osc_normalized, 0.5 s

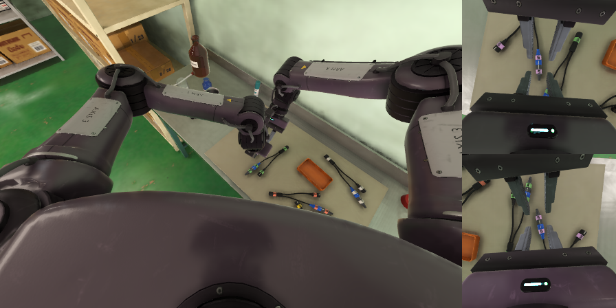R 485 -73 71, -42 21 -88, 45 89 0, 32. L 439 -50 72, 36 -17 -92, -44 -90 -1, 32. Base. Camera 120 9 629, 45 7 -89, 15 -99 0

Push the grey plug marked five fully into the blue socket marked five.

[0.000, -0.084, 0.388, 0.000, 0.000, 0.000, 0.42, -0.342, 0.087, 0.389, -0.010, 0.011, -0.002, 0.42, 0.000, 0.000, 0.000]
